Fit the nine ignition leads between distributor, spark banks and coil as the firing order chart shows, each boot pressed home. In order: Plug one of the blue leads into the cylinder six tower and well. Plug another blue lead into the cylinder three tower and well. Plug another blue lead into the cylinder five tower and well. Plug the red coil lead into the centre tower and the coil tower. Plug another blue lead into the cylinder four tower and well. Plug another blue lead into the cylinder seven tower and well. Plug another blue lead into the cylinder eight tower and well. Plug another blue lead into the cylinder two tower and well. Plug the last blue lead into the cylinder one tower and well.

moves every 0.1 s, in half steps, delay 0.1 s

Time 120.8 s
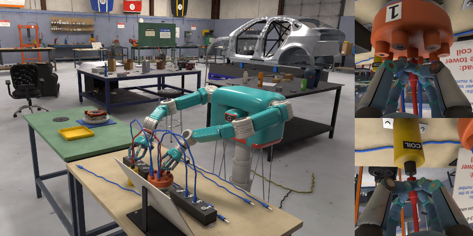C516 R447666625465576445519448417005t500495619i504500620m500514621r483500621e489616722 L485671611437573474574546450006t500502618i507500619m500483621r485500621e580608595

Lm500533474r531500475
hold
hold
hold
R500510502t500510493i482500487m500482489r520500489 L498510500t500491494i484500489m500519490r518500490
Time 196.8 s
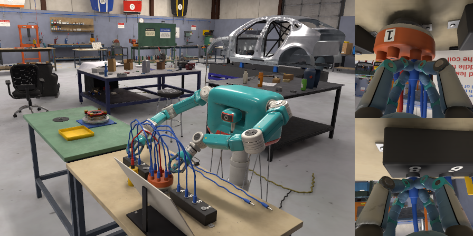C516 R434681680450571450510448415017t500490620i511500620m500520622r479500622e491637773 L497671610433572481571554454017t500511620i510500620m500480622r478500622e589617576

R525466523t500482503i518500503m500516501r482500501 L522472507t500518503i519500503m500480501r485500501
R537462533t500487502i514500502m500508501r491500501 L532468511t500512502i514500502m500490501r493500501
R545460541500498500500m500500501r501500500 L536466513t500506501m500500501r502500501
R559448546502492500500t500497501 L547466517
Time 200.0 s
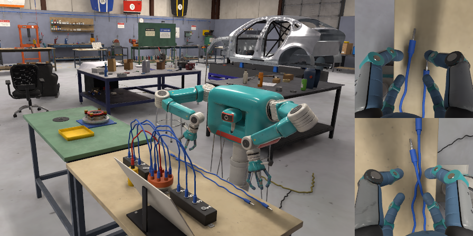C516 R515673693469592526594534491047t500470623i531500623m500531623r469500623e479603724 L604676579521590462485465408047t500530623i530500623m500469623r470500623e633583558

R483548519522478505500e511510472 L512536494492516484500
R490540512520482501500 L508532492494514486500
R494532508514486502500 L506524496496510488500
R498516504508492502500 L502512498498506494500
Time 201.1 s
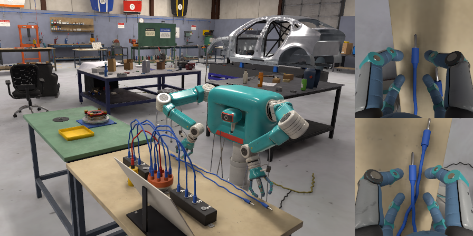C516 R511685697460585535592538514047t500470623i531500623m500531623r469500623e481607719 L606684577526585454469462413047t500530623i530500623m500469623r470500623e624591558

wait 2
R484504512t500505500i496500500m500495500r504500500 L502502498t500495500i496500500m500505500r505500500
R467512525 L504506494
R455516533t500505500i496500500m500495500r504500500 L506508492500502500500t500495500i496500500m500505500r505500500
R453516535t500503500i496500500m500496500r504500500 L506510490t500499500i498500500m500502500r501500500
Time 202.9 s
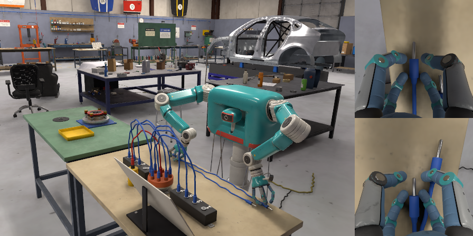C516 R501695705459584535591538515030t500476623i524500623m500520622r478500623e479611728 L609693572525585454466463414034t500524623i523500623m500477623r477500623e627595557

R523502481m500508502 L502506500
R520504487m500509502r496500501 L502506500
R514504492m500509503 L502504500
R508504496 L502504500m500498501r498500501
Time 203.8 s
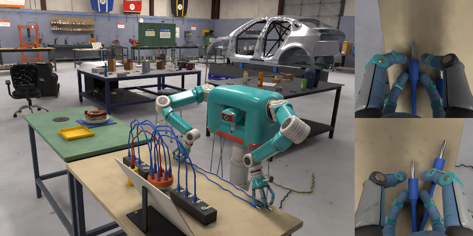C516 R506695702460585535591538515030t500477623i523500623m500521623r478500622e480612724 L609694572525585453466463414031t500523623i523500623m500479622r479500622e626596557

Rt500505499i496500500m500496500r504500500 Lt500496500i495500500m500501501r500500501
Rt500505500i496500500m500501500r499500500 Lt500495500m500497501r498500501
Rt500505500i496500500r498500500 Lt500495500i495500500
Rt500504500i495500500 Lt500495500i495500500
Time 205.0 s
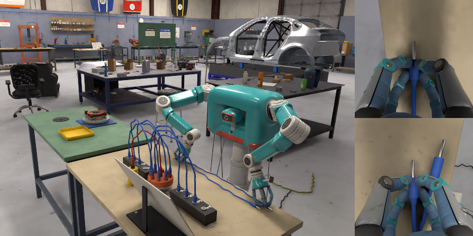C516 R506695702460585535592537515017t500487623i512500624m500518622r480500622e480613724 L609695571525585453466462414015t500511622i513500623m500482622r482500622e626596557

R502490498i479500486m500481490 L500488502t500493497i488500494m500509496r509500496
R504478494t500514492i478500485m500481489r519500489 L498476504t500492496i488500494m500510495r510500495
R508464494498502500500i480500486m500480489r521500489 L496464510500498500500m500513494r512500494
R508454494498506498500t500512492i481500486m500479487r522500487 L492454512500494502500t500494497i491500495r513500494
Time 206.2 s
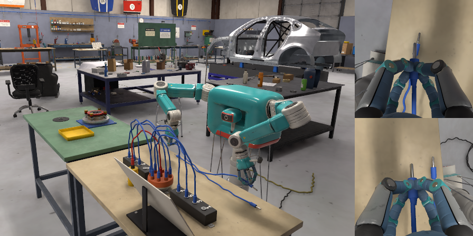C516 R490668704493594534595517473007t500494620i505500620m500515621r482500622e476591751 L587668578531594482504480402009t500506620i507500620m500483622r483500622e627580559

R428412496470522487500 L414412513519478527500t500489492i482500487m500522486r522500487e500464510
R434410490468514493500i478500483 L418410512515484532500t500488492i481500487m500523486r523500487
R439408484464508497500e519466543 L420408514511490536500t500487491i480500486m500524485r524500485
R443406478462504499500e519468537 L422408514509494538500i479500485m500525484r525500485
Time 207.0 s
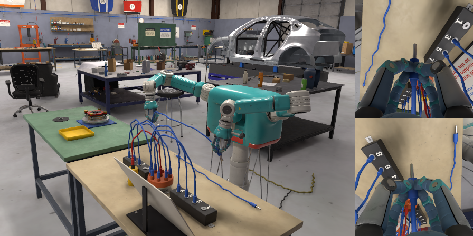C516 R461628696508598482587485454007t500494620i505500620m500515621r482500622e483576774 L548628584482598508526513404007t500505620i506500620m500484622r484500621e627566563

R466462447462518503500 L403456543507478538500
R480494437464524503500r526500484 L402484555505472536500e446492514
R498528428468528501500 L406514567505466532500t500486490i478500483m500527482r527500483e431494520
R510554426474532501500t500515489i477500481m500474482r528500482 L414538573505462526500t500483487i475500479m500530478r530500479
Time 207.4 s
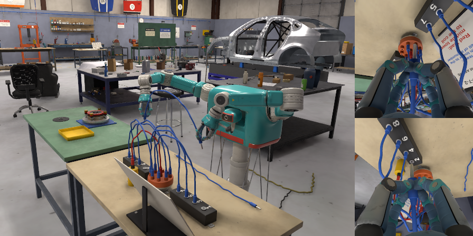C516 R454623683501589455581473448007t500494620i505500620m500515621r482500622e482579774 L526621594455589506538525411007t500505620i506500620m500484622r484500621e616565566

R522572425480536501500t500517487i474500477m500471478r531500478 L422558576505462520500t500481485i472500475m500533475r533500475
R528580425482536501500t500519485i471500473m500468475r534500475 L428568576505462518500t500481484i471500474m500533473r533500474
R530584427484534500500t500520483i470500471m500467473r535500472 L430570574504460516500t500481484m500534473r534500474
R530584427484534498500t500520484r535500473 L430570574504460516500
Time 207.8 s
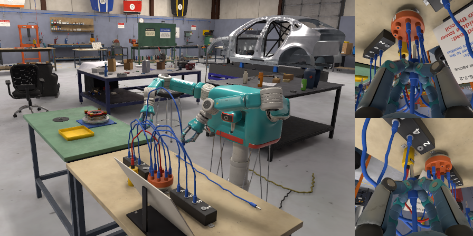C516 R458637669489583445568466435006t500494620i505500620m500514621r482500622e480584769 L511632608444582496554534423006t500504619i506500619m500484621r484500621e600568571

R528582429484536498500i471500472m500468474 L430568572502460516500
R526580431484534500500 L434568568502462516500
R514572442486532500500 L443562550504466514500r533500474e428564568
R501564456488528498500 L455558527504468510500e450558556
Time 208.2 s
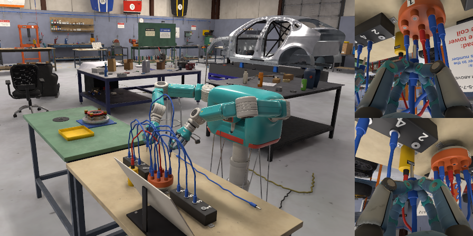C516 R463655653475577441550458425005t500495619i505500620m500514621r482500622e476596755 L495647623438576481570542442006t500504619i506500619m500484621r484500621e578581585

R491552470492524498500 L468550505502474506500e467546541
R485540482496518498500t500518486i473500475m499471477r533499476e503538474 L482540493502482504500
R490520492498510498500t500513491i479500483m499477485r527499483e502518486 L492522492502490502500t500483486i474500477m500531476r531500477
R498500498m499477485r527499483e500500498 Lt500488491i480500485m500524484r524500485
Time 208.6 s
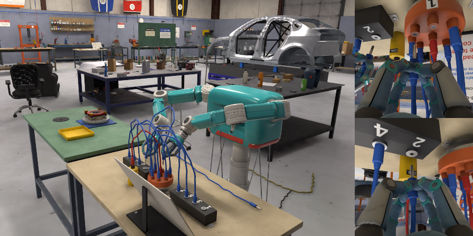C516 R461668645466573441535452419005t500495619i505500620m500514621r482500622e476609746 L487659625439573471577548458006t500504619i506500619m500484621r484500621e570592595

Rm499477485r527499483
R502496502500500502500m499477484r527499483
Rm499477484r527499483 Lm500525484r525500484
Rm499477484r527499483
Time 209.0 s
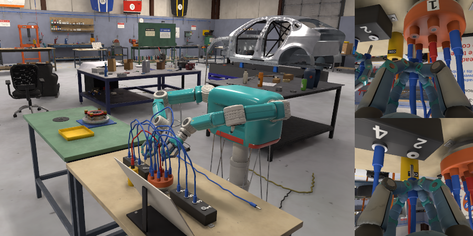C516 R461668645465573441534452419006t500494620i505500620m500514621r482500622e476608746 L487659625439573470577548459007t500504619i506500619m500484621r484500621e570592595

Rm499477484r527499483
Rm499477484r527499483
Rm499477484r527499483
Rm499477484r527499483
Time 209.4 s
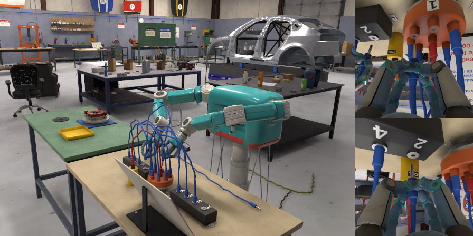C516 R461668645465573441535452419006t500494620i505500620m500514621r482500622e476608746 L487659625439573470577548459007t500504619i506500619m500484622r484500621e570592595

Rm499477484r527499483
Rm498477484r527499483
Rm498477485r527498483
Rm498477485r527498483
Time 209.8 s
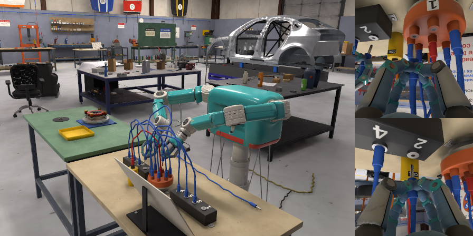C516 R461668645465573441535452419006t500494620i505500620m500514621r482500622e476608746 L487659625439573470577548459007t500504619i506500619m500484622r484500621e570592595

Rm498477485r527498483
Rm498477484r527498483
Rm498477485r527498483
Rm498477485r527498483
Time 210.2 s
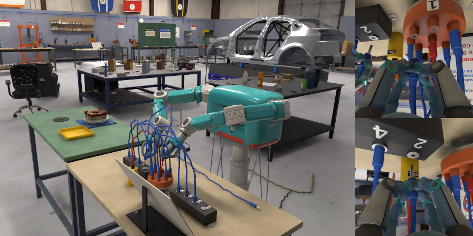C516 R461668645465573441535452419006t500494620i505500620m500514621r482500622e476608746 L487659625439573470577548459007t500504619i506500619m500484622r484500621e570592595

Rm498477485r527498483
Rm498477485r527498483
R500498500502500498500m498477485r527498483 L502500500502500500500m500525483
R500502498506500496500m498477485r527498483 L500504498504500500500
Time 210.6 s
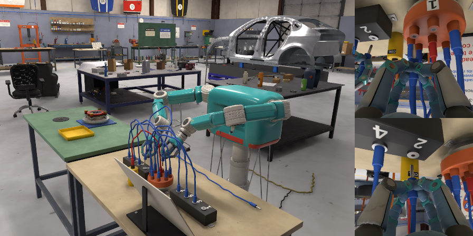C516 R461668645465573441534452419006t500494620i505500620m500514621r482500622e476608746 L487659625439573471577548459007t500504619i506500619m500484622r484500621e570592595

R500504496508500494500m498477485r527498483 L500508498506500500500
R500504498510500492500m498477485r527498483 L500510498508500500500
R498502498510500492500m498477485r527498483 L500510498506500500500
R500502496510500494500m498477485r527498483 L500506498504500500500
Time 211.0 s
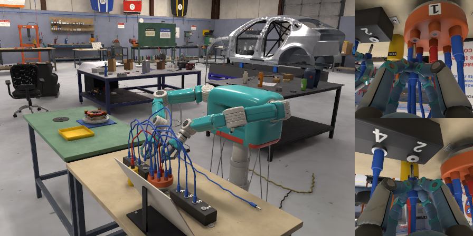C516 R460670644470579447532456416006t500494620i505500620m500514621r482500622e476606743 L487662624439575474577550461007t500504619i506500619m500484622r484500621e570595593

R500506498508500494500m498477485r527498483 L500504500
R502504498506500494500m498477485r527498483 L502502502
R502504500504500496500m498477485r527498483 L502504502
R500506502m497477485r527497483 L502506502
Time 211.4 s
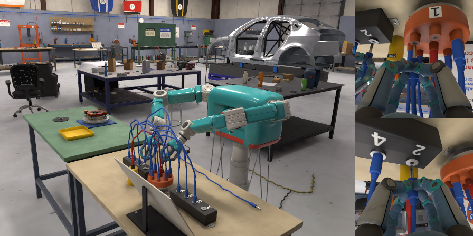C516 R460671644473582450530458414006t500494620i505500620m500514621r482500622e476606740 L486663624439575475577550462007t500504619i506500619m500484622r484500621e570595593

R500510502m497477485r527497483 L502506502
R502510500m497477485r527497483 L502506502
R502508500m497477485r527497483 L502504500
Rm497477485r527497483
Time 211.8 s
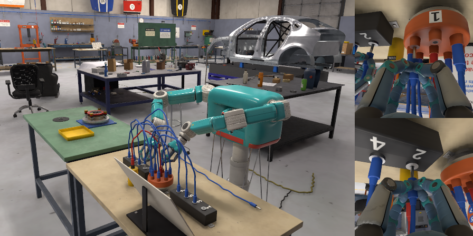C516 R460674644473583451530458414006t500494620i505500620m500514621r482500622e476607740 L487665624439575475577550462007t500504619i506500619m500484622r484500621e570597593

Rm497477485r527497483
Rm497477485r527497483
Rm497477485r527497483
Rm497477485r527497483
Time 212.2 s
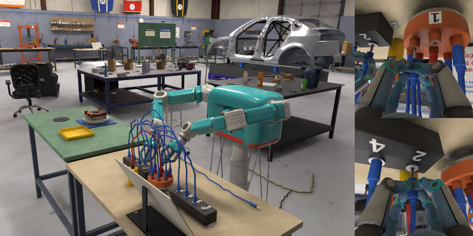C516 R460675644473583451530458414006t500494620i505500620m500514621r482500622e476608740 L487665624439575475577550462007t500504619i506500619m500484622r484500621e570597593

Rm497477485r527497483
R502496504m497477485r527497483
Rm497477485r527497483
Rm497477485r527497483
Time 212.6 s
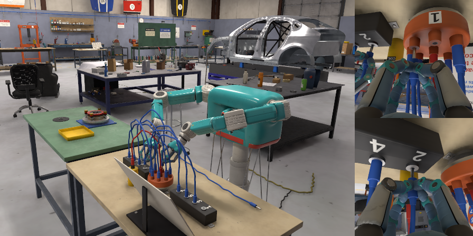C516 R460674644473583451530458414006t500494620i505500620m500514621r482500622e476608740 L487665624439575475577550462007t500504619i506500619m500484622r484500621e570597593

Rm497477485r527497483
Rm497477485r527497482
Rm497477485r527497482
Rm496477485r527497482
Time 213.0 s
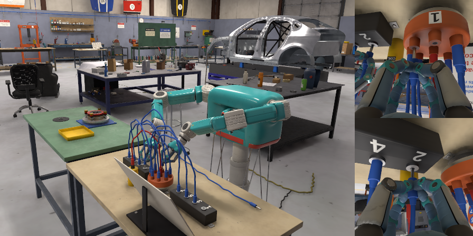C516 R460674644473583451530458414006t500494620i505500620m500514621r482500622e476608740 L487665624439575475577550462007t500504619i506500619m500484622r484500621e570597593

R500500502m496477485r527496482 L500502502
R500508502m496477485r527496482 L500510502
R502516502m496477485r527496482 L502516502
R500520502t500515490i478500482m496476484r529496481 L502520500t500486490i478500483m499527481r526501483
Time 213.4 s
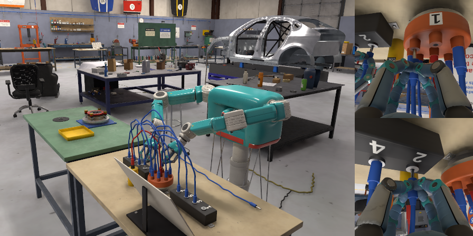C516 R460675644473582450530458414006t500494620i505500620m500514621r482500622e476608740 L487667624438575475577551461007t500504619i506500619m500484622r484500621e570598594

R500528502t500517487i475500478m496473480r532497477 L500526500t500484488i475500480m500530478r529501480
R498532502t500519485i472500474m497470476r535497473 L500528500t500482485i473500475m500533474r532501475
R498530502t500520483i471500472m497468474r536497471 L500530498t500481484i471500474m500534472r533501474
R498536502t500520484m497469475r536497472 L498536498
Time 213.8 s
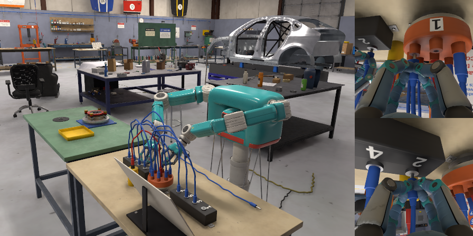C516 R460678644472582449530457415005t500495619i504500619m500513621r482500622e477610739 L486669624438574475577551461006t500504619i506500619m500484621r484500621e570600594

R498538502i471500473m500468474r536500473 L496534498
hold
R498518502 L498520496i472500474m500534473r533500474
hold
hold
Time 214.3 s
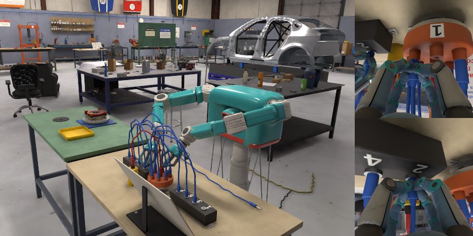C516 R460681644472582450530458415005t500495619i504500619m500513621r482500622e477612738 L486671624438574475577551461006t500504619i506500619m500484621r484500621e570602595

R500508502t500512492i482500487m500480488r522500488 L500510498t500489493i482500488m500521488r521500488
R500500502t500501499i498500499m500498499r503500499 L500502500t500499499i498500499m500502499r502500499e498492502
R502498502t500499500i501500500m500501500r499500500 L500500500t500501500i501500500m500499500r499500500
R502498502t500498500i502500500m500502500r498500500 L502500500t500503500i502500500m500498500r498500500
R502496502t500497500i503500500m500502500r497500500 L502498500t500503500i502500500m500497500r497500500
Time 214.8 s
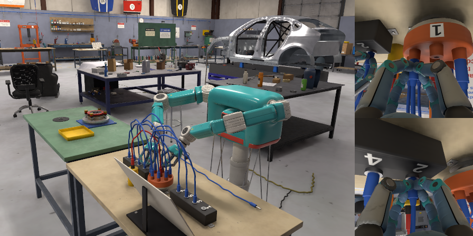C516 R460680644473583450530458414009t500493620i506500620m500515622r480500622e477611739 L486671624439575475577550461010t500506620i508500620m500482622r482500622e570601595

R502492504t500491501i510500501m500507500r494500500 L504492502t500510501i509500501m500493500r493500501
R506480510t500482502i520500502m500517501r484500500 L514480506t500519502i518500502m500483500r483500501
R511468518t500482502i519500502m500518500r486500500 L526466511t500519503i518500502m500481500
R517462526t500486502i515500502m500511501r492500501 L541460519t500514502i515500502m500490501r492500501
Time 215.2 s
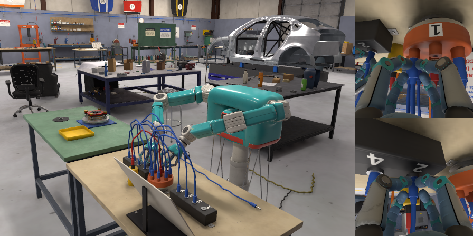C516 R461678645473583451530459414031t500480622i518500622m500525622r471500623e477609741 L488669625439575475577550462034t500519621i518500621m500472622r472500623e571598593

R521460533m500502501r500500501 L551460522500500498500t500507501m500500501r500500501
R529460547i504500501r504500501e495466548 L571460524498504496500m500505501e515462478
R538464561504498500500r504500500 L591464519498508490500t500502500
R548474571514490500500t500499500i502500500 L600482491493518480500r501500500
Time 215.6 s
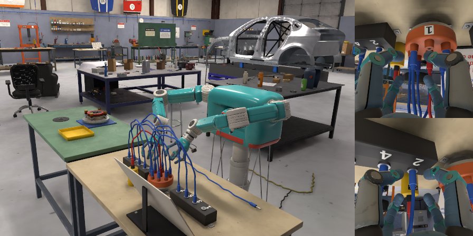C516 R466670653473583451530459414047t500470623i529500623m500531623r468500624e476603751 L501661629440576476578548460048t500529623i529500623m500468623r469500624e575590588

R554484568522480501500 L597500463489530470500e550456446
R552494560530474501500 L593510449489534464500e554456448
R550502553534474501500 L590512447489534462500e553460456
R548504551534474501500 L590514447489534464500e553464462
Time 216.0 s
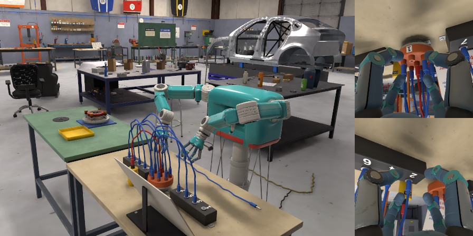C516 R476668666478589460541472413047t500470623i530500623m500531623r469500623e476597756 L519661623451585480576531443047t500530623i530500623m500469623r469500624e583584579

R548506551534472501500 L590512447489534464500
R548506551536472501500 L590512447489534464500
R547504549534472501500 L588512447487534464500
R547506549534472501500 L588514447487534464500
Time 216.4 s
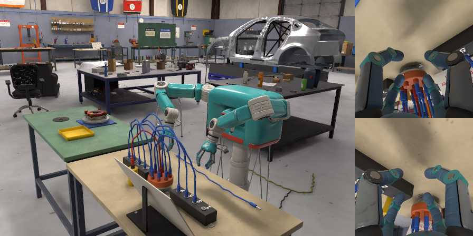C516 R486669677483597480558494419047t500470623i531500623m500531623r469500623e476593754 L539664611470594483564506424047t500530623i530500623m500469623r469500624e594577572

R547506549534472501500 L586512447489534464500
R549506549536474501500 L588512447489534464500e536480487
R549506549536474501500 L590514447487536464500
R547506549534472501500 L589514449487536464500
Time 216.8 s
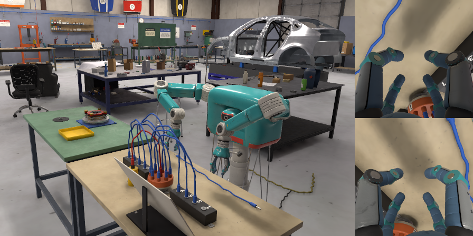C516 R497671690484599505575515436047t500470623i531500623m500531623r469500623e475591746 L561668598493597479538483409047t500530623i530500623m500469623r469500624e605571567

R547506549534472501500 L589514449487534462500
R547506549534472501500 L589512449487534464500
R545508547534474501500 L585514451489532466500
R535514539530478501500 L569520460491530468500
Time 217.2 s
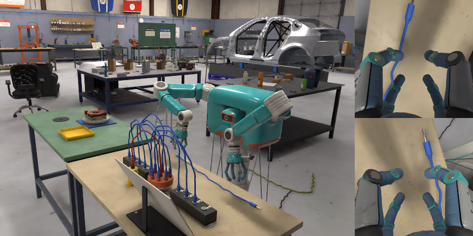C516 R507673700480595526586529459047t500470623i531500623m500531623r469500623e476593737 L580672587512594469507468406047t500530623i530500623m500469623r469500624e611571565

R523522531526480501500 L551528468491526472500e498530492
R509536526522482499500e507526464 L531536477491522476500e488548492
R501544518520484499500 L518542483491520478500e478554495
R496540512516486502500 L510540488493518482500e476552499
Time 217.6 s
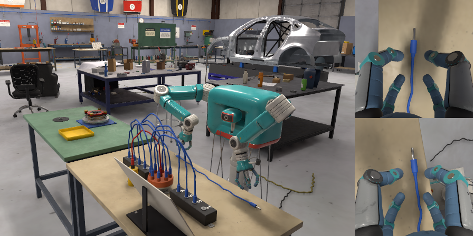C516 R511679707475588540591536478047t500470623i531500623m500531623r469500623e477599729 L590678580524588460483463409047t500530623i530500623m500469623r469500624e609580563

R496530510512490502500 L508532492496514486500e484540498
R498516506506494500500 L504516496
R500504504502498500500 L502504500498502498500
hold
